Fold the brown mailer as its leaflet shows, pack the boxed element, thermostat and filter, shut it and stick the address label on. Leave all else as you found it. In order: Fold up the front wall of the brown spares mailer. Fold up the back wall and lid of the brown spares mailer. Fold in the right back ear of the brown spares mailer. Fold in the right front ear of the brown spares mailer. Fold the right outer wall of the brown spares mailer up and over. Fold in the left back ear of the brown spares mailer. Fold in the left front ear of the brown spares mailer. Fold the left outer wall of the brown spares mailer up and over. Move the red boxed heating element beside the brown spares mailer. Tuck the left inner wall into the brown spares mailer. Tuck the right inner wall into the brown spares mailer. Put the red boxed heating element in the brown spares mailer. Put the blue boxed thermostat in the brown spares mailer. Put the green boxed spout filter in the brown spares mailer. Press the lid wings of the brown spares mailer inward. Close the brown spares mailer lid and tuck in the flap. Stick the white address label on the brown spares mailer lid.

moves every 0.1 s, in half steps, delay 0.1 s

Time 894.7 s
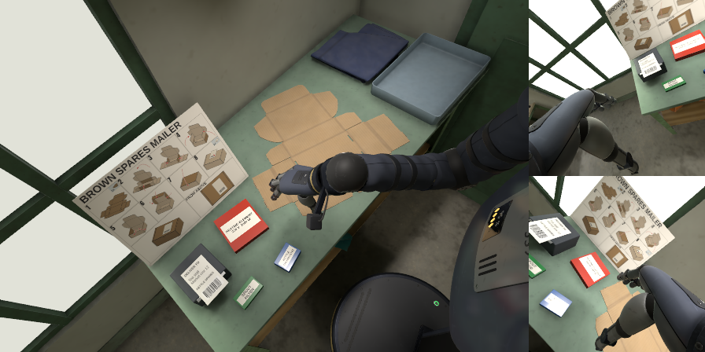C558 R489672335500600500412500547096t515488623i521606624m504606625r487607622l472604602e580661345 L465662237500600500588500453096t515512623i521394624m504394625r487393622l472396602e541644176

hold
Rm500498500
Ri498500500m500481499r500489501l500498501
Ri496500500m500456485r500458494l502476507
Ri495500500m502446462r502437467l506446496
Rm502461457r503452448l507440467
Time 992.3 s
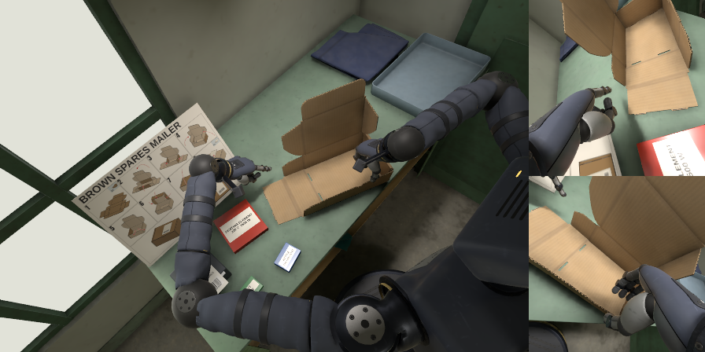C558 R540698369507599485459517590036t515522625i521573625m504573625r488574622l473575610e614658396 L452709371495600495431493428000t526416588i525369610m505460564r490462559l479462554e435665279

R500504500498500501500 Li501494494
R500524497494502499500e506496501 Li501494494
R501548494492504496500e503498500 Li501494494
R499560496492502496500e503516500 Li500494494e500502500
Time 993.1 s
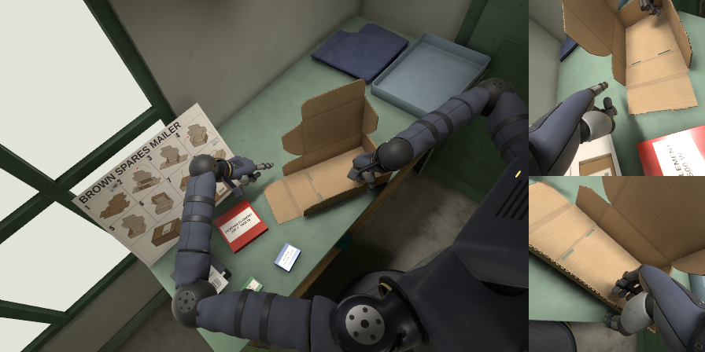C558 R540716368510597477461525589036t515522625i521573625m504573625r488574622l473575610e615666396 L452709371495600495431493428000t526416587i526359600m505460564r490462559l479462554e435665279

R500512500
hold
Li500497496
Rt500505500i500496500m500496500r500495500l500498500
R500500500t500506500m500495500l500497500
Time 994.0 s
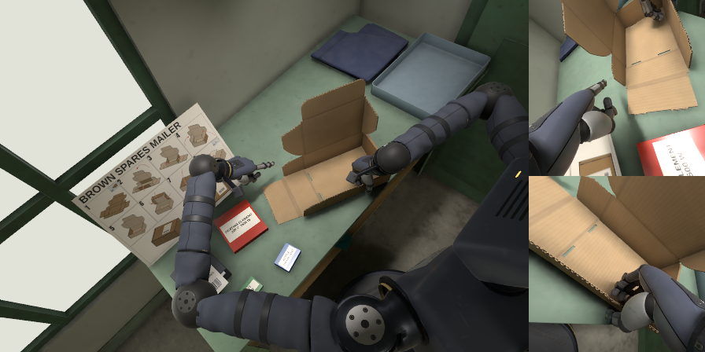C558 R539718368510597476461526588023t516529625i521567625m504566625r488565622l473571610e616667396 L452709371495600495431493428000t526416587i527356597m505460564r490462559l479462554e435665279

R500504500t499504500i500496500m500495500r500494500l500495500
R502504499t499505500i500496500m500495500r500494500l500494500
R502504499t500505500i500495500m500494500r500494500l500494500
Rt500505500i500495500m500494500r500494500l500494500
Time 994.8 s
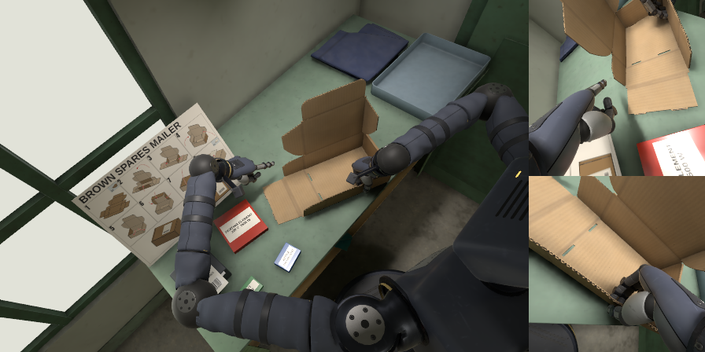C558 R540719368510597476461526588003t515536624i521555626m504554626r488552622l472555609e616667396 L452709371495600495431493428000t526416587i527356596m505460564r490462559l479462554e435665279

Rt501510497i500496498m500496498r500498499l500495500
Rt502519494i499493496m500507500
Rm501509499
Rt501515495i499492497m501511501
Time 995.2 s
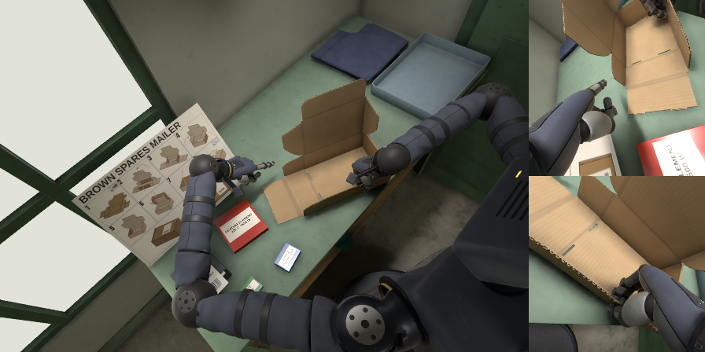C558 R540719368510597476461526588002t515540624i521555625m504559625r487552622l472550609e616667396 L452709371495600495431493428000t526416587i527356596m505460564r490462559l479462554e435665279

Rt501513495i500490496m500519505r501497498
Rm500519505r501496498
Rm500520503
Ri499491496m500520501
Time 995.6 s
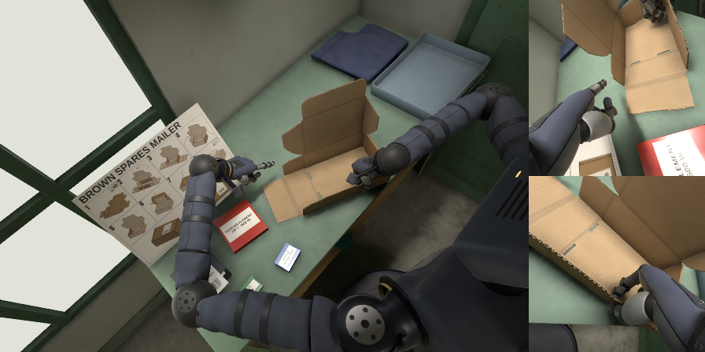C558 R540719368510597476461526588012t515540624i522555625m504579630r488552621l472550609e616667396 L452709371495600495431493428000t526416587i527356596m505460564r490462559l479462554e435665279

Rm500520500
Rm500520498
Rm500520498
hold
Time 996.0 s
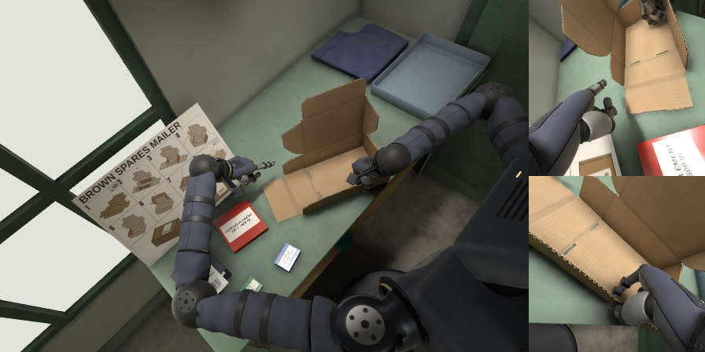C558 R539719368510597477461525589019t516541623i521556625m504593629r487553622l472550609e616667396 L452709371495600495431493428000t526416587i527356596m505460564r490462559l479462554e435665279

hold
hold
R500508500 L497510515498504501500
R498514501 L496520531497508502500
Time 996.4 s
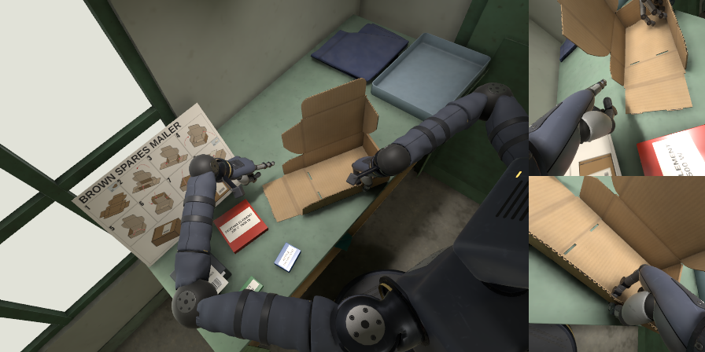C558 R539719368510597477461525589020t516541623i521556625m505595629r487553622l472550609e616667396 L452709371495600495431493428000t526416587i527355596m505460564r490462559l479462554e435665279

R497516502m500519497 L496526538495510504500
R497520502 L495526534496510505500i500499499
Rm500520497 L497518522
R500520503 L497508510500502500500
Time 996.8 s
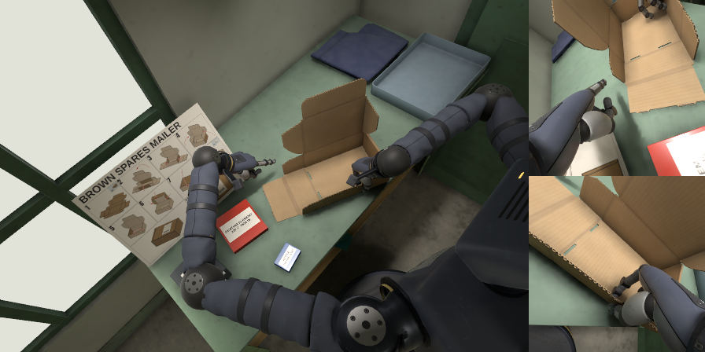C558 R539719368509597479461523589019t515541623i521555625m504594628r488552621l472550609e615668396 L452714378492599493426489433000t526416587i527355595m505460564r490462559l479462554e438667289

Rm500520497
Li500501500
hold
Li500501501
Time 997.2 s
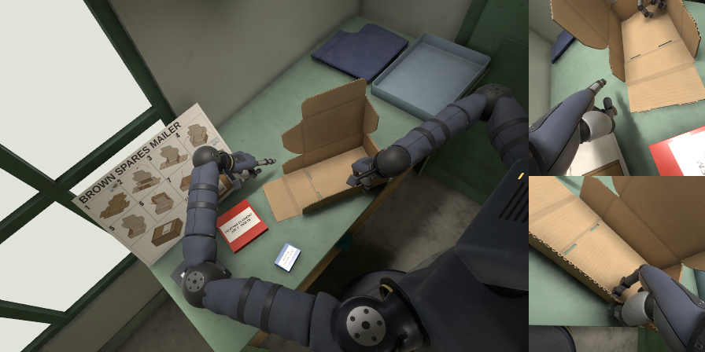C558 R539719368509597479461523589020t515540623i521555625m504595627r488552621l472550609e615668396 L451714378492599493426490433000t526416587i527356596m505460564r490462559l479462554e438667289

L496504505
L495504506
hold
hold
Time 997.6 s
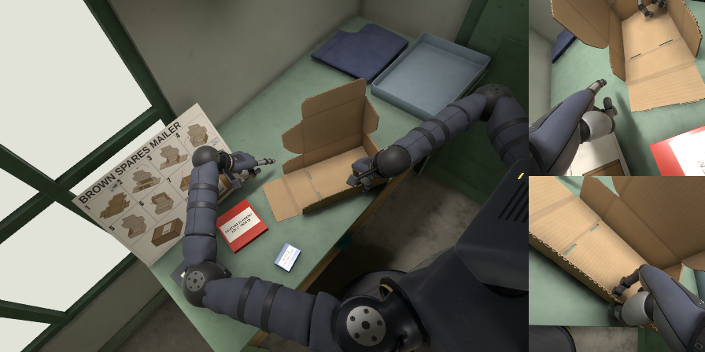C558 R539719368509597479461523589020t515540623i521555625m504595627r488552621l472550609e615668396 L451714378492599493426490433000t526416587i527356596m505460564r490462559l479462554e438667290

hold
L499514508
L502526513
L519528508498502501500
L537522502498504501500
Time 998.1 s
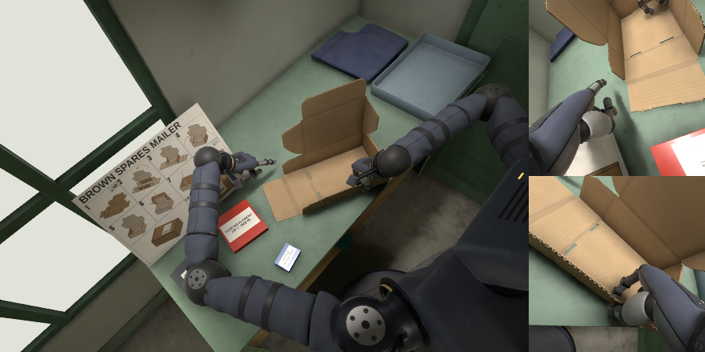C558 R539719368509597479461523589020t515540623i521555625m504596627r488551621l472550609e615668396 L453718379492599493426489434000t526416587i527356596m505460564r490462559l479462554e439669291

L545516493498506501500
L542516486e495498484
L533514475502502496500
L527510467504502495500i501501500
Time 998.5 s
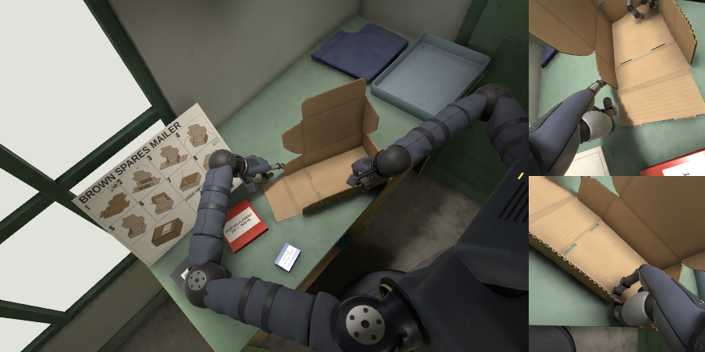C558 R539719368509597479461523589020t515540623i521555625m504596627r488551621l472550609e615668396 L461720376491599493424489436000t526416587i526356597m505460564r490462559l479462554e438669290

L531508464505500494500i501501501
L535508471505500494500i502501501
L540510477504500492500
L543512485502498493500i503500500
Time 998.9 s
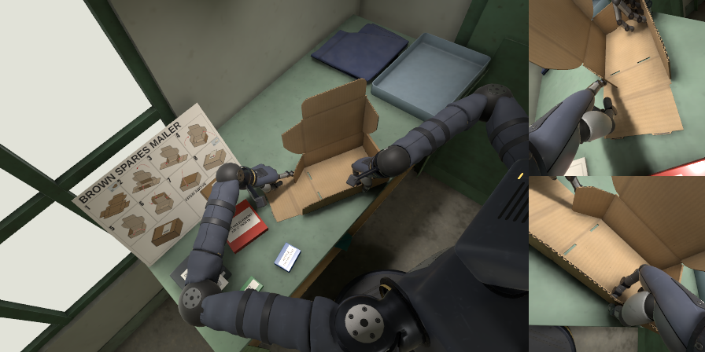C558 R539719368509597479461523589020t515540623i521555625m504596627r488551621l472550609e615668396 L468722369495600497424495436000t526416587i526357597m505460564r490462559l479462554e436670281

L546512490504496495500i504499499
L548512496504494495500
L548510504502490496500i502498498
L547508509502488499500i500498498e501496512
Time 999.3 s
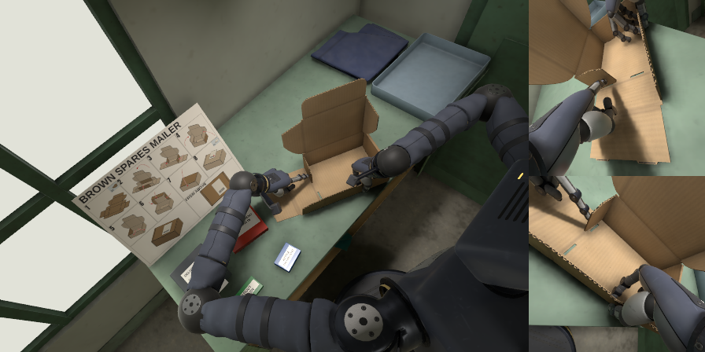C558 R539719368509597479461523589020t515540623i521555625m504596627r488552621l472550609e615668396 L480724367500600500427500431000t526416587i529356597m505460564r490462559l479462554e436672278

L545510519500488500500i498499499
L541510527500488500500i496499498
L535512536500490500500i496497495
L523510537500492500500i496497495
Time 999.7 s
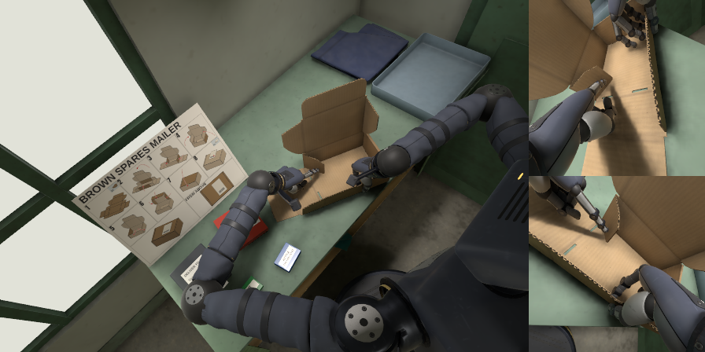C558 R539719368509597479461523589020t515540623i521555625m504596627r488552621l472550609e615668396 L489726372500600500434500425000t526416587i525355594m505460564r490462559l479462554e437673284

L499504508i499500499
L472498476500502500500i501504504
L454496462500504500500i504507508
L449496466i506505507
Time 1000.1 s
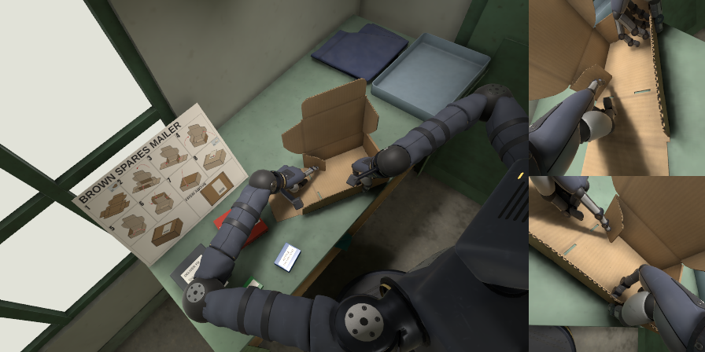C558 R539719368509597479461523589020t515540623i521555625m504596627r488551621l472550609e615668396 L485725369499600500434500425000t526416587i526358597m505460564r490462559l479462554e436672280

L448494472496502501500i503503504
L450494470494502502500i499498499
L450492470492500506500i498497497
L452490464492500506500i498497497
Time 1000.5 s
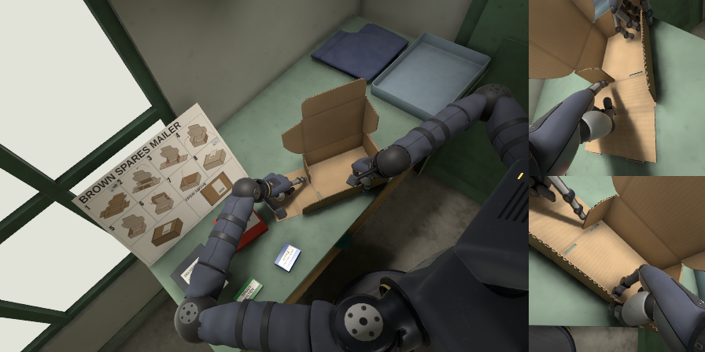C558 R539719368509597479461523589020t515540623i521555625m504596627r488551621l472550609e615668396 L476724362498600498433497426000t526416587i528358599m505460564r490462559l479462554e435671273

L457494447494498505500
L464502427497494502500
L479506413500492500500
L493506412500492500500
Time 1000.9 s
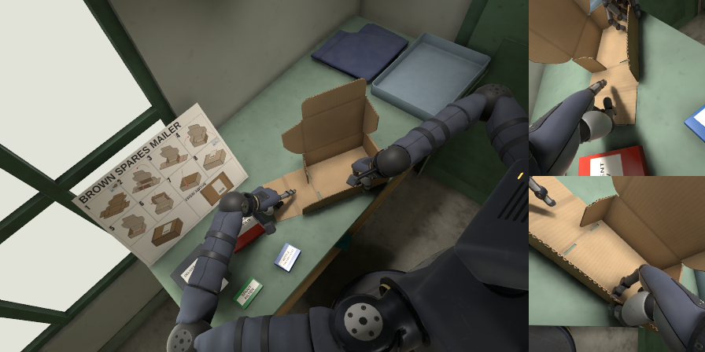C558 R539719368509597479461523589020t515540623i521555625m504596627r488551621l472550609e615668396 L467723346495600495436493423000t526416587i527356597m505460564r490462559l479462554e435667256

L512504413497492500500
L529504423497492500500
L553508454499492498500
L564510492
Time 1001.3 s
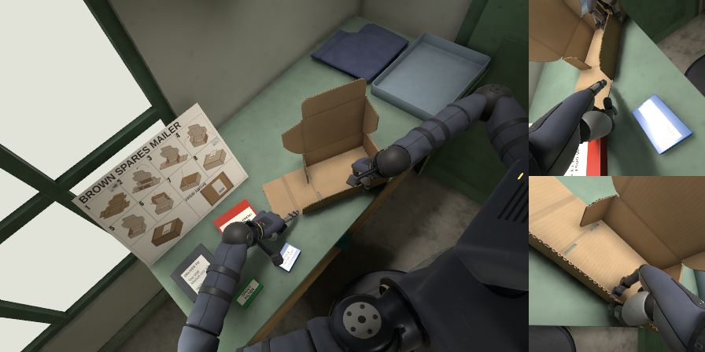C558 R539719368509597479461523589021t515540623i521555625m504596627r488551621l472550609e615668396 L472723331495600495440493420000t526416587i527356597m505460564r490462559l479462554e437663242

L538508527499502498500
L502506546499506498500e488508550
L486504554500510500500e489508551
L485502557500512500500i500497496
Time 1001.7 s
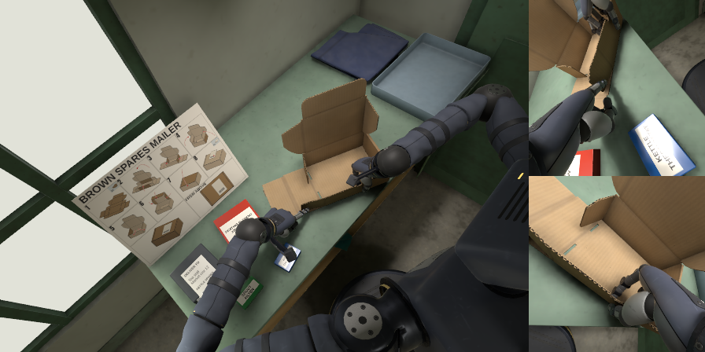C558 R539719368509597479461523589021t515540623i521555625m504597627r488551621l472550609e615668396 L478724336496600495439493421000t526416587i528356597m505460564r490462559l479462554e436664247

L490502556500516500500i499495493
L494500558500518500500i498495492
L498500557500520500500i496495492
L502502556498524501500i496499497
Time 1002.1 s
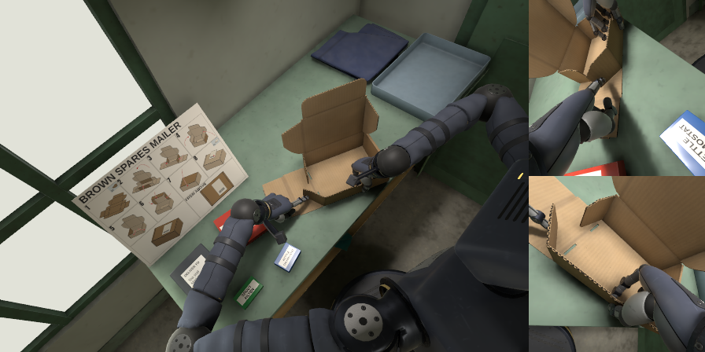C558 R539719368509597479461523589021t515540623i521555625m504597627r488551621l472550609e615668396 L476724349495600496428493431000t526416587i526352590m505460564r490462559l479462554e434668262

L511502554500526500500i497505505
L517502552500526500500i499510512
L524502547500528500500i503505508
L530502545500528500500i506505507
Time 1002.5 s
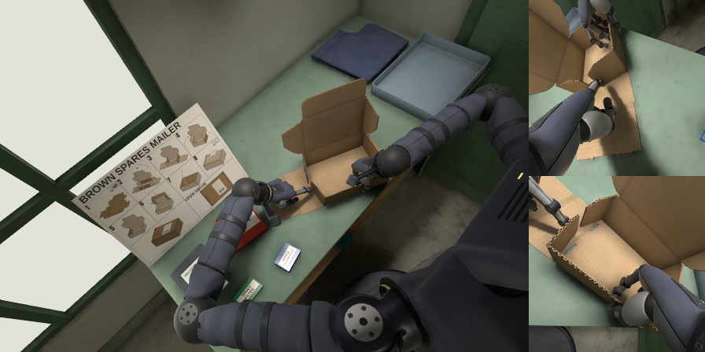C558 R539719368509597479461523589021t515540623i521555625m504597627r488551621l472550609e615668396 L480724359494600496415493447000t526416587i524360600m505460564r490462559l479462554e436671277

L536502538500526500500i507505506
L543502527500526500500i507500500e513502553
L548502514500524500500i504493492
L545502503498518501500i499491490
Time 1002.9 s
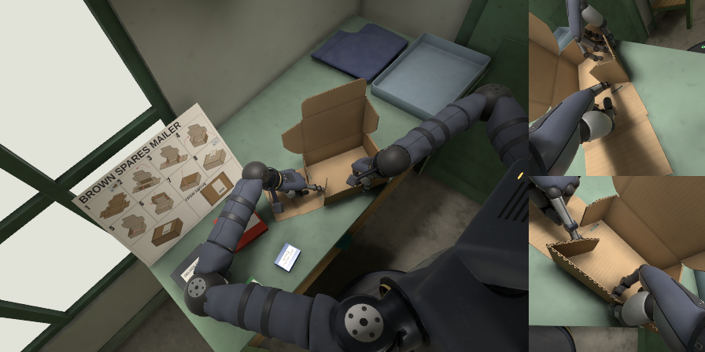C558 R539719368509597479461523589021t515540623i521555625m504597627r488551621l472550609e615668396 L489724365493600498407493464000t526416587i532361602m505460564r490462559l479462554e438672288

L510504500500506500500i492494492
L468502501500492500500i489495492
L449502496499484498500i489495492
L452502486499482498500i495499497
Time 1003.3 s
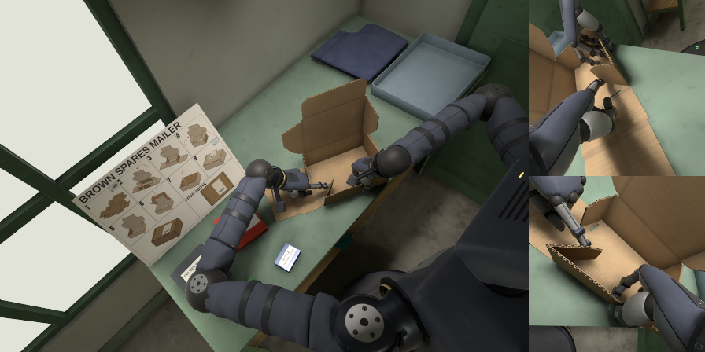C558 R539719368509597479461523589021t515540623i521555625m504597627r488551621l472550609e615668396 L487724364493600498407493464000t526416587i522353592m505460564r490462559l479462554e438673288

L456504478500480500500i504503504
L460502470500476500500i508504506
L459498453498470501500i507503505
L464494437497466502500
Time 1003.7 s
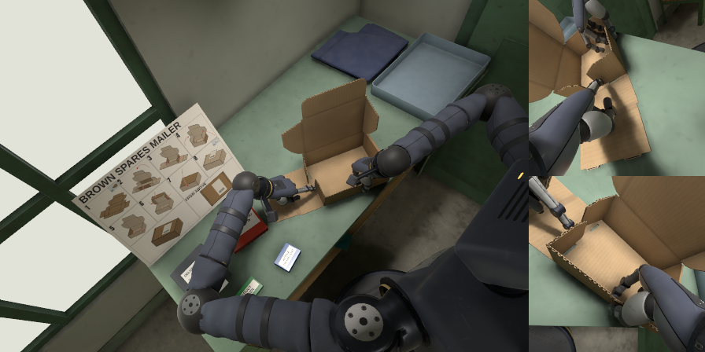C558 R539719368509597479461523589021t515540623i521555625m504597627r488551621l472550609e615668396 L478724358494600497414493449000t526416587i525355595m505460564r490462559l479462554e436671277

L480494427497462502500
L495498424498462501500
L510502424498466501500
L520506424498468501500
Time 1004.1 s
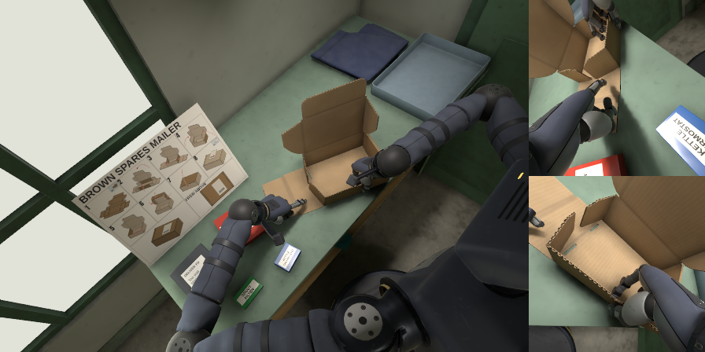C558 R539719368509597479461523589021t515540623i521555625m504597627r488551621l472550609e615668396 L476723340494600494434491425000t526416587i527356597m505460564r490462559l479462554e435666253

L526508425496468501500
L525506431497470500500
L516504458497482500500
hold
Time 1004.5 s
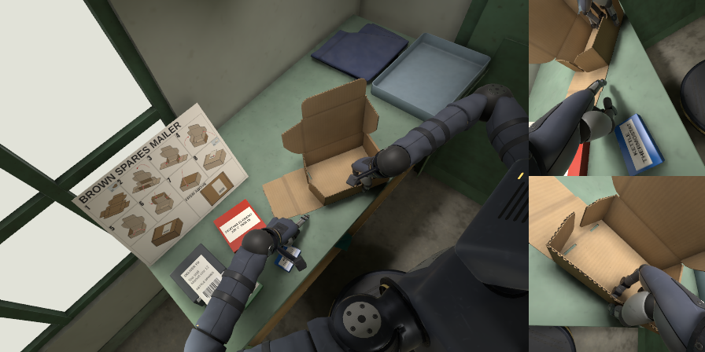C558 R539719368509597479461523589021t515540623i521555625m504597627r488551621l472550609e615668396 L481724326495599492450490414000t526416587i527357597m505460564r490462559l479462554e438662240

hold
L498502504500500500500
hold
hold
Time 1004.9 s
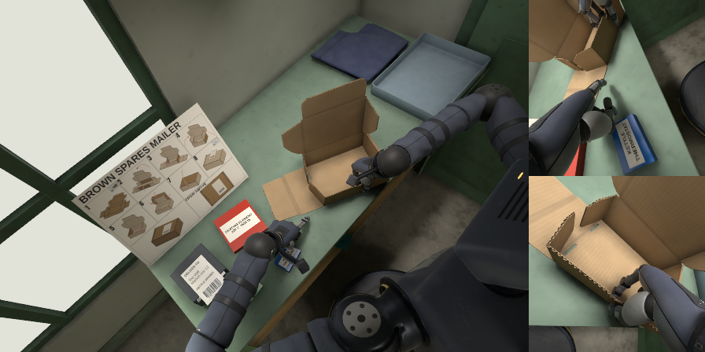C558 R539719368509597479461523589021t515540623i521555625m504597627r488551621l472550609e615668396 L481724325494599491450490414000t526416587i527357597m505460564r490462559l479462554e438661238

R496504508485500494500 L502516509499492498500
R495488514476500491500 L502528513499484498500
R495474516470500490500 L503520510500488500500
R495466514470500490500 L502506503
